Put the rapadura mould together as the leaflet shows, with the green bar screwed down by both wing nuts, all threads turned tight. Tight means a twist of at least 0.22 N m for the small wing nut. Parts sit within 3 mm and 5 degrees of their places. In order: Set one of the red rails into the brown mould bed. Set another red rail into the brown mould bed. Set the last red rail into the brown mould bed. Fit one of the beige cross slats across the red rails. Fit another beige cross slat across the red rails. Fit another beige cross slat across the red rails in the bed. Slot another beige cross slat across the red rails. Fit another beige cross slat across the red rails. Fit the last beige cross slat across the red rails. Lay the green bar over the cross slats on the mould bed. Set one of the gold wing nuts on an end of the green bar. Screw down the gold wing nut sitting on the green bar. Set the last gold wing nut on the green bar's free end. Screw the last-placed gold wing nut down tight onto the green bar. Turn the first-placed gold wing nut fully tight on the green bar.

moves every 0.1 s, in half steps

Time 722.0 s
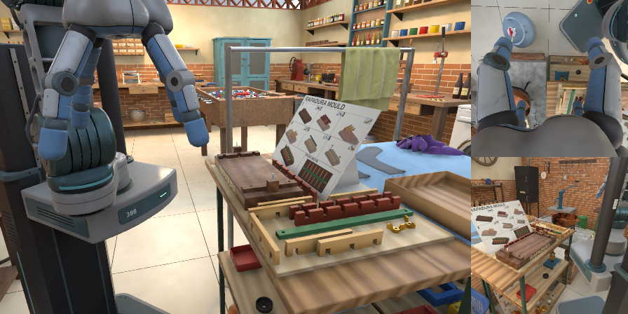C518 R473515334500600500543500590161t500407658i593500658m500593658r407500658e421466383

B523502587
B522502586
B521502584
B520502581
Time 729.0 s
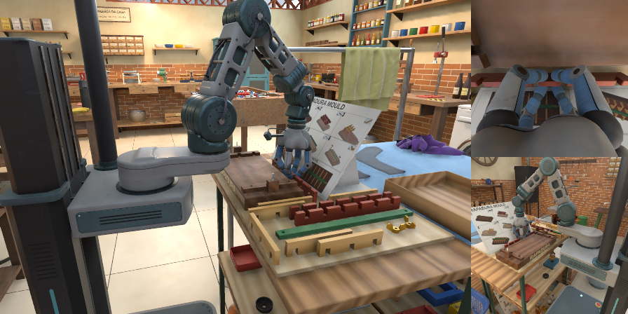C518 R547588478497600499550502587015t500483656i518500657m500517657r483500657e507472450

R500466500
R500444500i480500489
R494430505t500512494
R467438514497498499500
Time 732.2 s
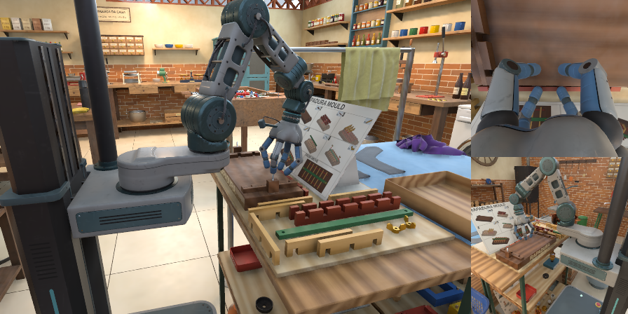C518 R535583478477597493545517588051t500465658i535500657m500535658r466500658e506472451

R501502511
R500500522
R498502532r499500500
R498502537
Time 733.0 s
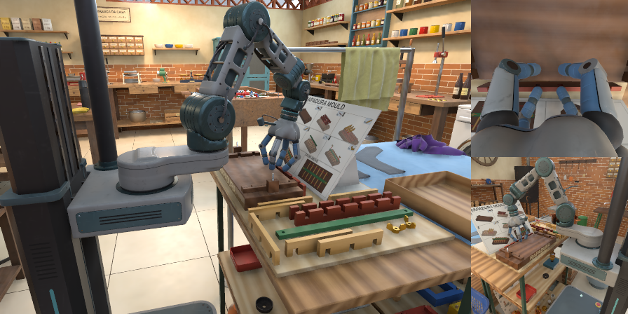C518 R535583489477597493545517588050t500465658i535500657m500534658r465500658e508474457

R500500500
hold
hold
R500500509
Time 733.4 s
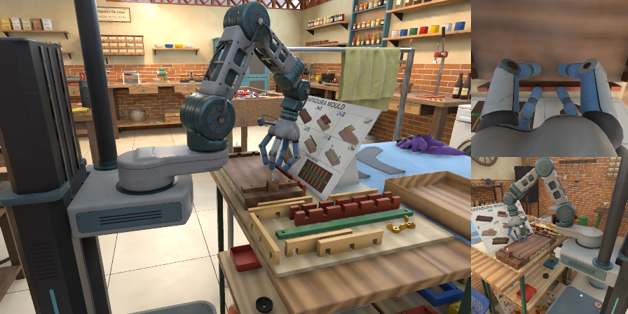C518 R535583489477597493545517588051t500465658i535500657m500534658r465500658e507474457

R500500518
R501502529500502500500
R501502533
R503500537500502500500r500500499
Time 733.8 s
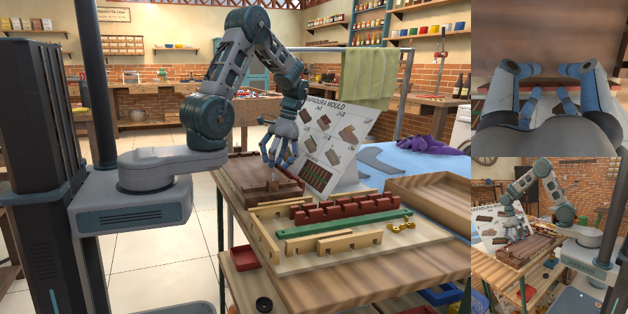C518 R536583495477597493546517587050t500465658i535500657m500534657r465500658e508475461

R501500538
R501500533500502500500
R500498527
R501488515502500499500r500500501
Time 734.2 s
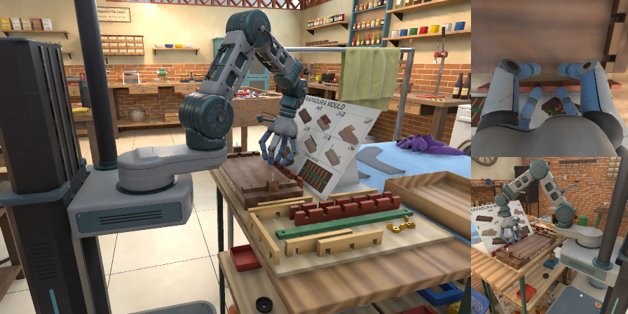C518 R536582501477597493547517587050t500465658i535500657m500534658r465500657e509477465

R503478505502500495500t500506500i496500500m500495500r504500501
R507482501504500489500r509500501
R509496500505500484500t500506500i496500500m500495500r505500500
R510504502505500484500t500505500i496500500m500495500r506500500
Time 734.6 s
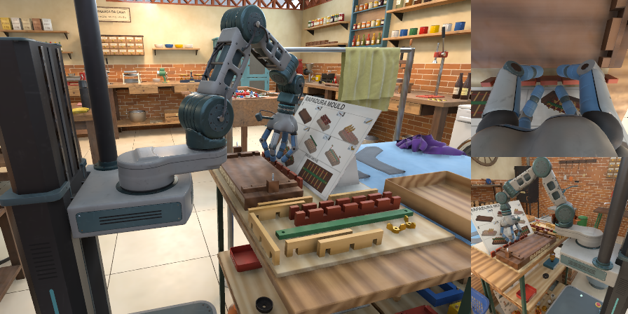C518 R538580502485599496548511587039t500472658i531500657m500529658r471500658e505475463

R510504502504500482500i496500500r503500500
R508504503506498481500i496500500
R508502503506498481500t500502499i497500499m500496499r504500499
R510502502505500484500t500500499i498500500m500499500r501500500
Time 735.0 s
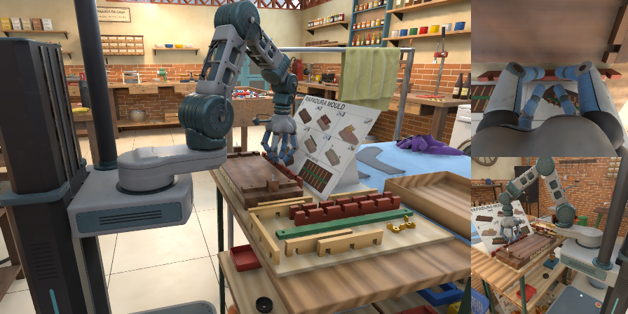C518 R540581502498600500548501588031t500475657i527500657m500525657r475500657e501472461

R508502503504500487500t500499500
Rm500501500r499500500
hold
R500500500499500498500
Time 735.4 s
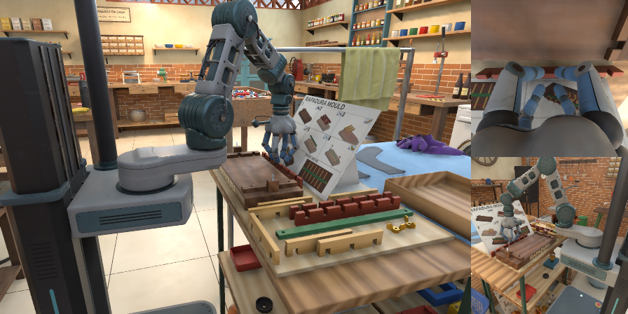C518 R541581503503600501548498588033t500474657i526500657m500526657r474500657e500472461

hold
hold
R502512499498498505500t500501500r501500500
R502526499496496511500t500504499i495500498m500494498r506500498
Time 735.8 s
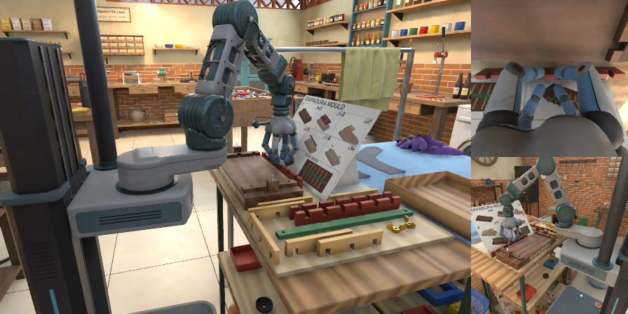C518 R541583503501600500547499588032t500474657i526500657m500526657r475500657e500472462

R502534499t500501500i501500500m500500501r501500500
R500532500t500504499i494500498m500494498r506500498
R499518498t500499500i500500501m500501501r498500501
R499506498
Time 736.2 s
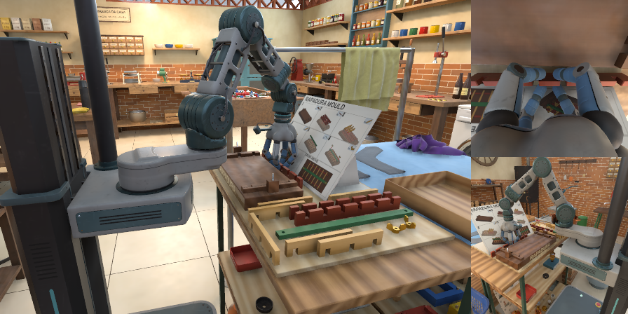C518 R541588502499600499546501589027t500477657i523500656m500522657r478500657e504475465

hold
Rt500504501i497500501m500496501r504500501
Rt500504500i496500500
Rt500505500i495500500m500495500r505500500
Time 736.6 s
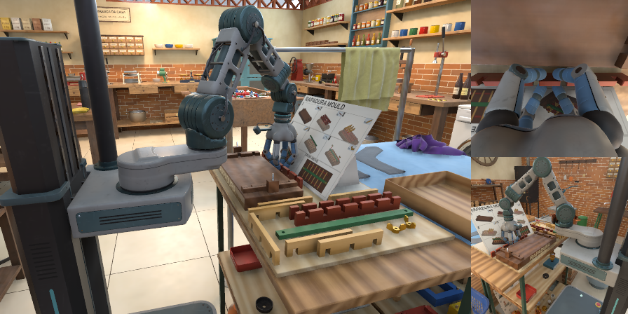C518 R541588502499600499546501589022t500479657i521500657m500520658r480500658e504475464

Rt500505500i495500500m500494500r506500500
Rt500502500i499500500m500499499r501500499
Rt500505497i491500495m500489494r511500494
Rt500512493i481500489m500479488r521500488
Rt500516490i474500484m500473484r527500484
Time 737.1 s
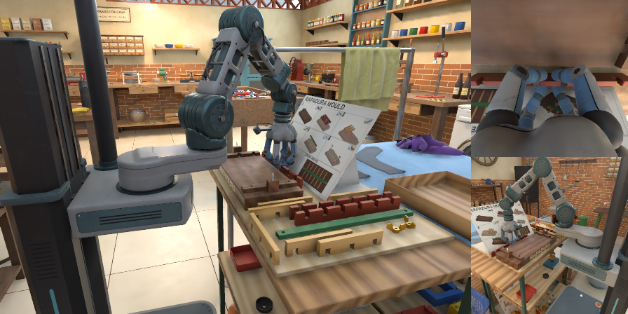C518 R541588502499600499546501589016t500482657i518500657m500517657r483500657e504475464

R500498500m500475485r525500485
R500490500t500515492i476500486
R500480500
R500468500
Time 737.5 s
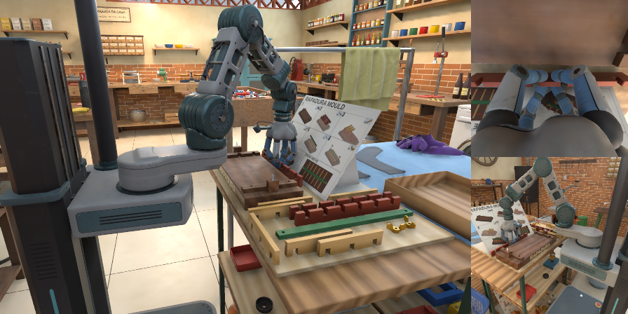C518 R541586502499600500546501589015t500483656i518500656m500516657r484500656e503474464

R500464500
R500474500
R500490500
hold
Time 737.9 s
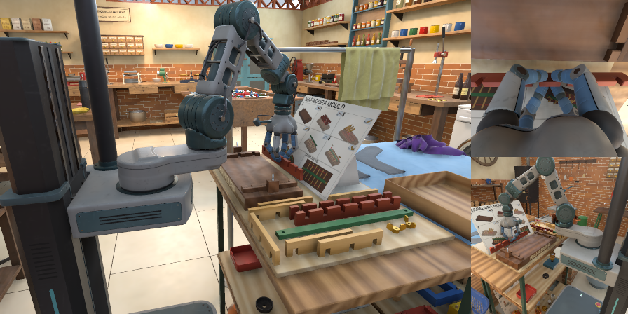C518 R541581502499600500546501589015t500483656i518500656m500516657r484500656e501472462

hold
R500482500
R498464496
R484456477
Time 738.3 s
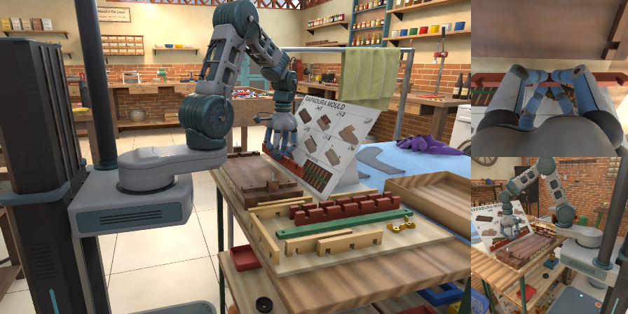C518 R541577502499600499546501589015t500483656i518500656m500516657r484500656e500471460

R468460455498502501500
R456472439
R452486437496504500500
R460496448
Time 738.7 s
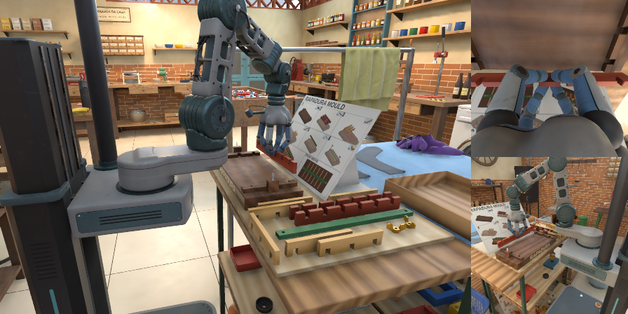C518 R532571491499600498548502588015t500483656i518500656m500516657r484500656e491467449

R473498464
R486500482
hold
R500500500
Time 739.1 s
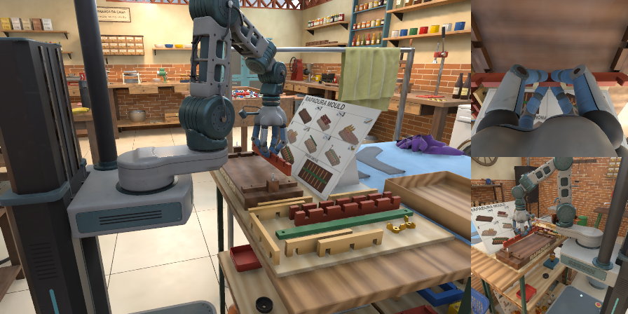C518 R529571486499600498548503588015t500483656i518500656m500516657r484500656e487466445

hold
hold
R500506500
R500514500
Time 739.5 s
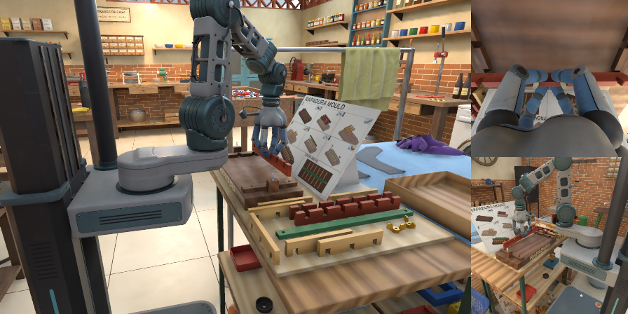C518 R529572486499600497548503588015t500483656i518500656m500516657r484500656e488466446

R500516500
R500514500
R498510501
R499508503
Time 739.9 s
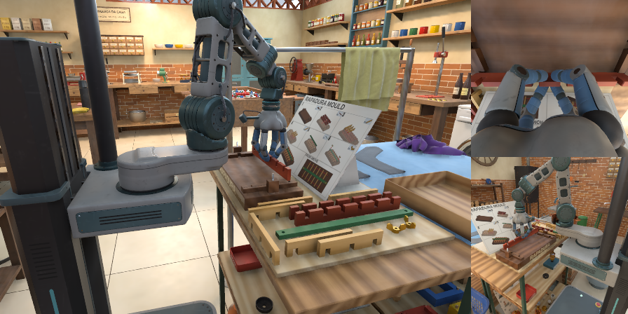C518 R529575487499600497548503588015t500483656i517500656m500516657r484500656e489466447

R500504504
R499504503
R498506501
R500508500503500501500
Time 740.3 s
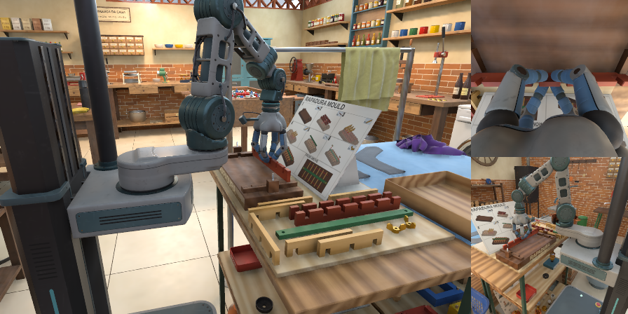C518 R528577487499600497548503588015t500483656i517500656m500516657r484500656e490467448

R501510497505500502500
R501510497
R499508498
R500504500i476499485m501476485r523499486
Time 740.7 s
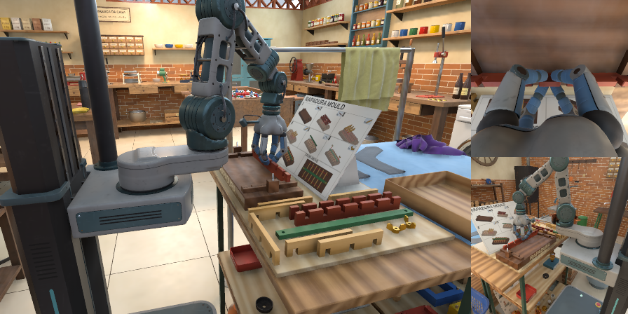C518 R529579487498600500548501588015t500483656i517500656m500516657r484500656e491467448

hold
hold
R500502500t500507497i487500494m501487494r512500494
Rt500499500i500500501m500500501r500500501
Rt500498500i502500500m500502500r498500500
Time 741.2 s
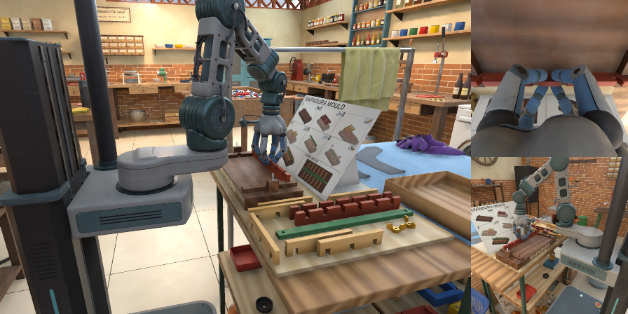C518 R529578487498600500548501588018t500481656i519500657m500517657r483500657e491467448

Rt500497500i504500500m500504500r496500500
Rm500503499
hold
Ri500500499
hold
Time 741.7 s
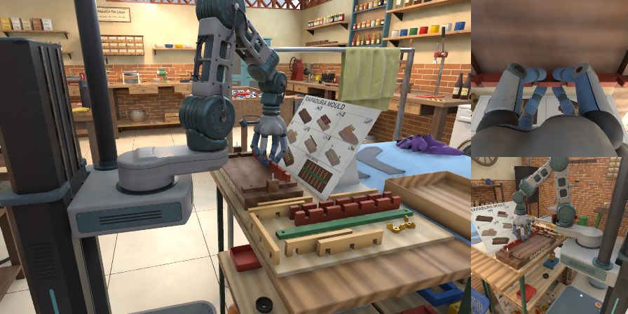C518 R529579487498600500548501588023t500479656i522500656m500521657r479500657e491467448

R502488499
R502468499
R500456500
R500454500
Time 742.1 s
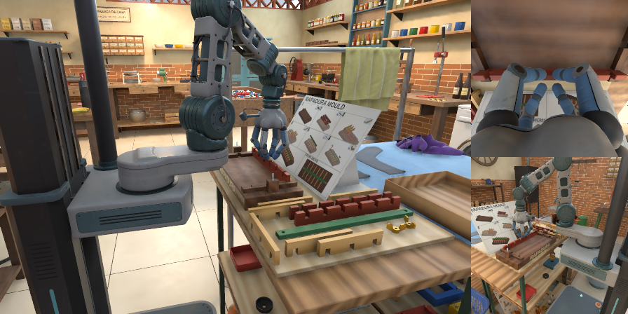C518 R529572487498600500548501588023t500479656i521500656m500521657r479500657e488466445

R500466500t500499500i501500501m500502500r498500500
R502484499t500498500i502500501m500503500r497500500
Rt500498501i502500501m500503501
R500500500t500498501i502500501
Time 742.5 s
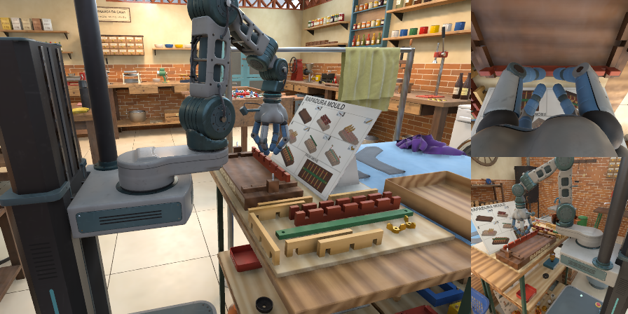C518 R529569487498600500548501588029t500476657i524500657m500524657r476500657e487466443

hold
Rt500496502i506500502m500504502r494500502
Rt500480506i523500505m500520506r478500506
Rt500457506i567500500m500545506r433500500
Rt500444500i587500484m500558500r423500491
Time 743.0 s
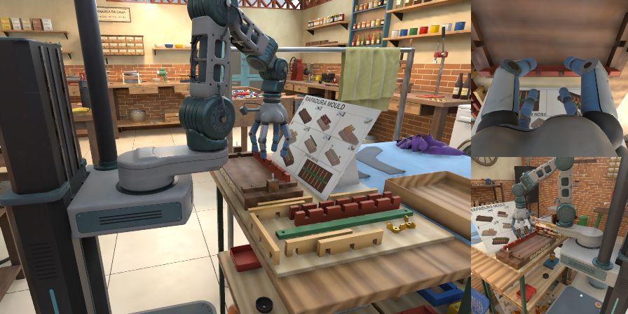C518 R529569487498600500548501588092t500443664i566500663m500554665r435500664e487466443

Rt500456495i565500482m500550494r432500480
Rt500473493r458500479
Rt500489496i514500490
Ri511500491r489500491
